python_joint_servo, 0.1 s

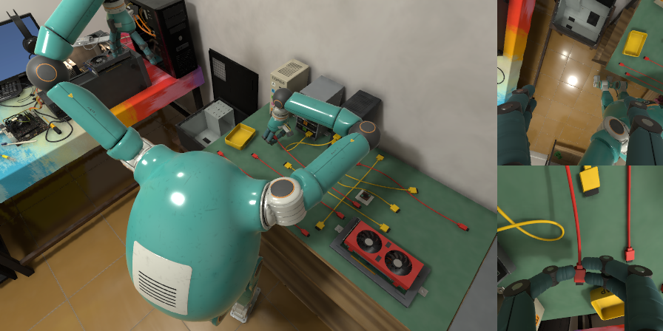R joints 113 57 -73 112 92 -83 -69, 476 -66 853, 6 11 -99, -86 51 0, 9, tips 0 -15 129, 12 10 130, -12 13 130. L joints 47 147 5 83 -35 115 -77, 329 389 1221, 0 0 -100, 0 -100 0, 126, tips 0 75 145, 12 -74 147, -12 -74 147. Torso joints 359. Base. Camera -296 -333 1722, 55 28 -79, 41 -91 -4
right.servo_j([1.975, 1.002, -1.273, 1.957, 1.611, -1.444, -1.202])
right.gripper.move(0.009)
right.move_thumb(0.000, -0.015, 0.129)
right.move_index(0.012, 0.010, 0.130)
right.move_middle(-0.012, 0.013, 0.130)
left.servo_j([0.826, 2.557, 0.083, 1.445, -0.617, 2.016, -1.346])
left.gripper.move(0.126)
left.move_thumb(0.000, 0.075, 0.145)
left.move_index(0.012, -0.074, 0.147)
left.move_middle(-0.012, -0.074, 0.147)
torso.move(0.359)
base.move(0.000, 0.000, 0.000)

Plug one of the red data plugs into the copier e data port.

right.servo_j([2.020, 0.931, -1.300, 1.863, 1.599, -1.455, -0.932])
right.gripper.move(0.000)
right.move_thumb(0.000, -0.008, 0.125)
right.move_index(0.012, 0.004, 0.127)
right.move_middle(-0.012, 0.006, 0.127)
left.servo_j([0.827, 2.556, 0.082, 1.448, -0.617, 2.014, -1.345])
